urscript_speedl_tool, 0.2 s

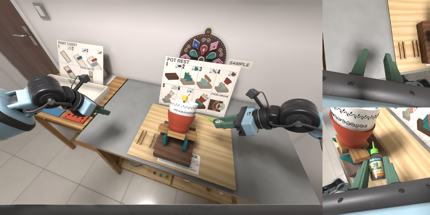R 234 389 283, -59 70 40, 63 9 78, 29. L -249 390 347, 32 85 43, 81 -1 -59, 34. Base. Head 0 47. Camera 1345, 0 73 68, 100 0 0

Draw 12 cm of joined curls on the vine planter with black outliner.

speedl(in_tool([-0.191, 0.026, -0.082, 0.17, -0.04, -0.18]), a=5) # right
rq_move(190) # right
speedl(in_tool([0.000, 0.000, 0.000, 0.00, 0.00, 0.00]), a=5) # left
rq_move(177) # left
set_base([0.000, 0.000, 0.00])
set_head([0.00, 0.00])
